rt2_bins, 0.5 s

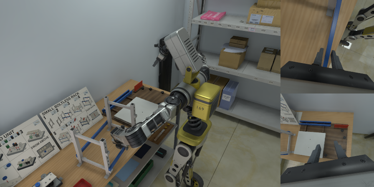R 489 -283 1179, 52 19 -84, 34 -94 0, 44. L 313 365 862, 6 -33 -94, -98 -19 0, 26. Base. Camera -371 1062 1943, 51 -66 -55, -81 -59 -3

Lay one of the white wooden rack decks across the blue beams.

0 128 128 128 128 128 128 153 129 129 148 128 128 128 196 128 128 128
